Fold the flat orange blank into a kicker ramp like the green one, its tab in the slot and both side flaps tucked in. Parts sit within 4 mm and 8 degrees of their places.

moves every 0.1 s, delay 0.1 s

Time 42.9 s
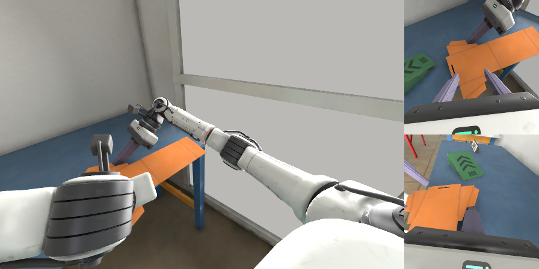C531 R425589336440562449435500576000e525565329 L448582307466574558587503549056e404516236

L493498499494517497464
L493498499494517498500
L494498498494517498500e480502474
L493497498495517497500e482503474
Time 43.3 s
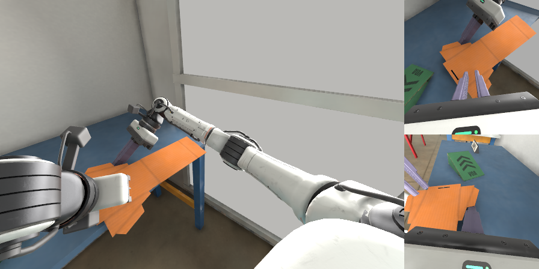C531 R425589336440562449435500576000e525565329 L445581306484580558597502523020e394518224

L493497499495517497500
L494499498497518498500
L495502498500518498500
L495503498502518498500
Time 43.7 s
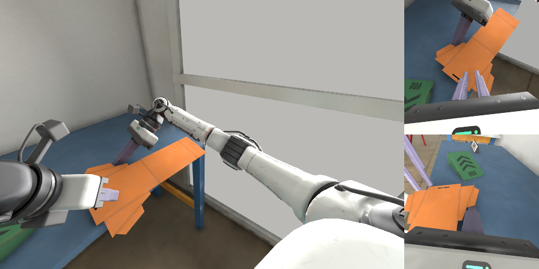C531 R425589336440562449435500576000e525565329 L442581305503583556600499497020e387522214

L495503498504518499500
L496504498505518499500
L496505497505518498500
L495504497505517498500
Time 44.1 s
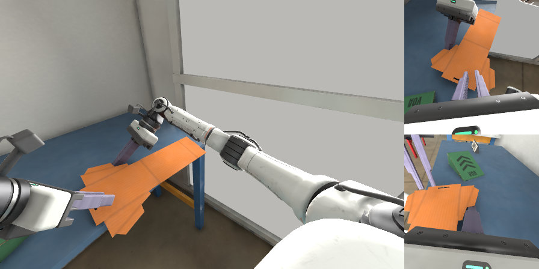C531 R425589336440562449435500576000e525565329 L440583304521578559595498469020e382530204

L496504497505518499500
L496504497504518499500
L496504497504518498500
L496504496505518498500
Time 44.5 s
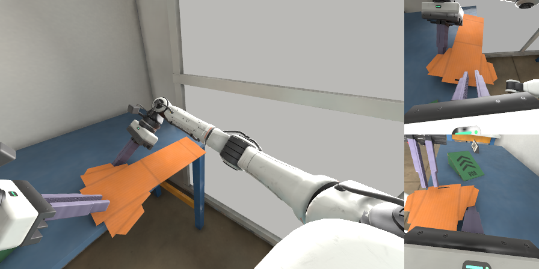C531 R425589336440562449435500576000e525565329 L438584303538574556583498445020e380538197

L496505496505517499500
R501500499 L498510498503510500500
R502500497 L499515499
R502499497 L500517499500501500500
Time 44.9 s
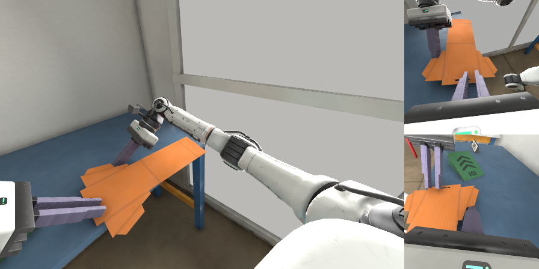C531 R425589336440562449435500576000e526565329 L437588302548570553574500433020e379544196

R501499496500499500500 L500516499e500503500
L500517499
hold
hold
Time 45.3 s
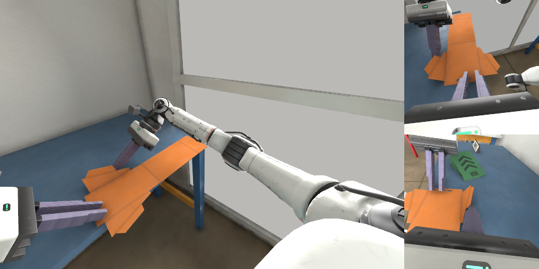C531 R425589335440562449435500576000e526565330 L436590302549569554574501432020e379544195

hold
R502497498502504497500
R505495496504507494500
R505495491505505494500
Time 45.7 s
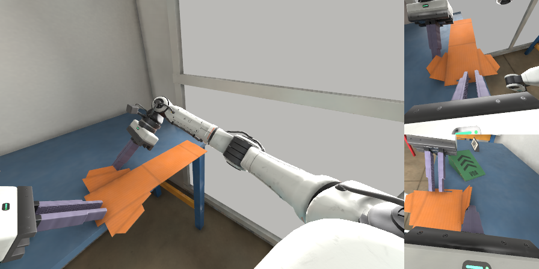C531 R427588334441566454439500579000e529565331 L436589302549569554574500432020e379544195

R502495486504501495500
R499494482
R497494481500500498500
R498497481
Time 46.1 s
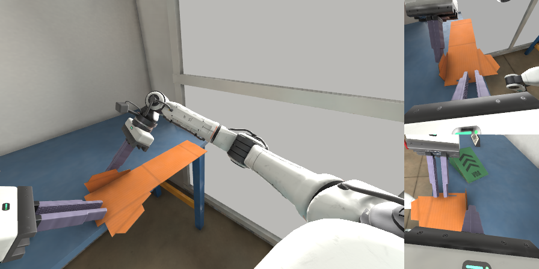C531 R427585327444571458440500580000e531564331 L436589302549569554574500432020e379544195

R499499482
R501505485
R503510488
R503513493
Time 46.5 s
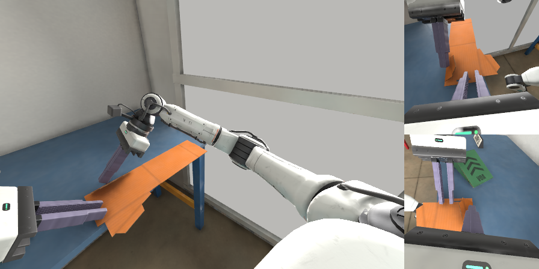C531 R427587320444571458440500580000e533567331 L436589303549569554574501432020e379544195

R501512497
R500508500
R500506500
R500506501
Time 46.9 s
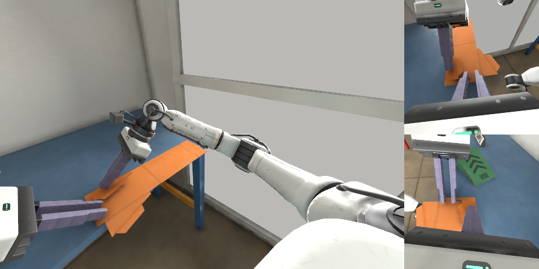C531 R428589319443570457440500580000e534568331 L436589303549569554574501432020e379544195

hold
hold
R500507501
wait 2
R499498504500499499500
R496489507
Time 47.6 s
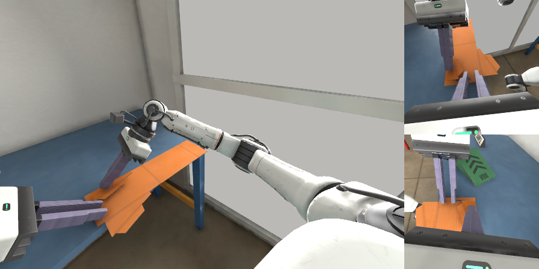C531 R428588320444570457439500579000e533568331 L436589303549569554574501432020e379544195

R491483511
R489485513 L501512499
R489488514 L501502499
R491489513 L499492500
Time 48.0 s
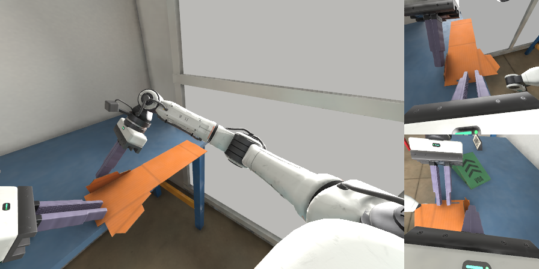C531 R424582324444570456439500579000e527562331 L437589302549570553574500432020e379544195

R494490508 L489488509
R497492503 L477490518500499501500
R499496501 L473499522
R501498499 L476506521
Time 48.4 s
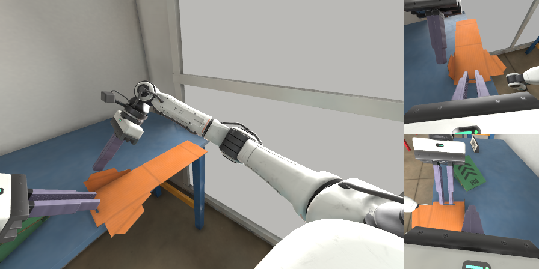C531 R422578326444571457439500579000e525559330 L429586308548571552574500433020e380543200

R504499497 L486514513
R507500494 L495520504
R509501492 L500515500
R510502491
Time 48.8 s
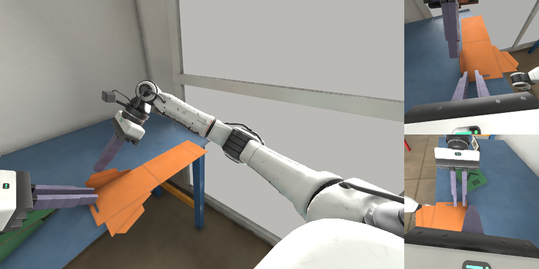C531 R425578324444571457439500579000e528561332 L425590312548569554574501433020e380546202

R511504491
R512505490
R511508490 L498513499
R509511492
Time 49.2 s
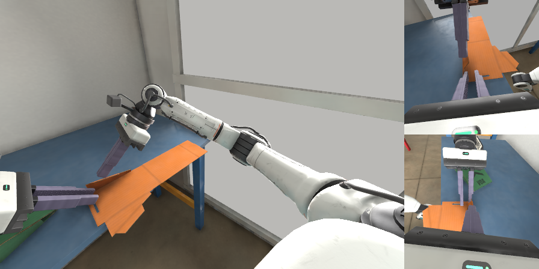C531 R429580320443570457439499580000e534564332 L425590312548569554574502433020e380546202

R505513496500499499500
R501513499
R498513501
R498513503 L499513499
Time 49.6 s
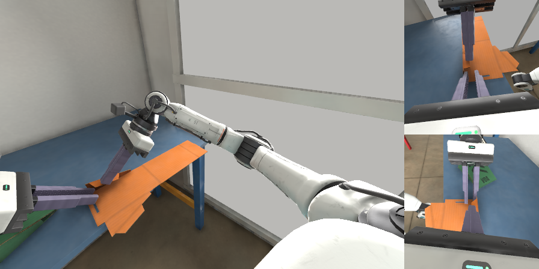C531 R431584319444571457439499579000e535566332 L425589312548569554574502433020e380546202

R497510504
R496506503
R497503502
R499502501
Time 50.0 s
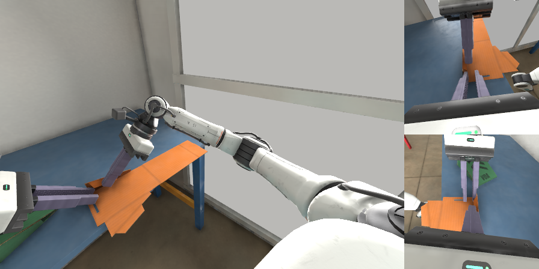C531 R430587319444571457439500579000e535567331 L425589312548569554574502433020e380546202

R505499497
R511494492
R515481490
R519471491e511494504
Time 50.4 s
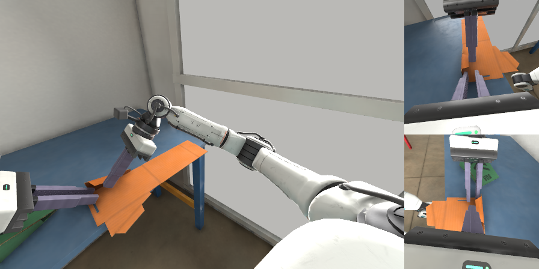C531 R434583316444571457439500579000e539567332 L425589312548569554574502433020e380546202

R529477489
R538492487
R544505488
R545513490
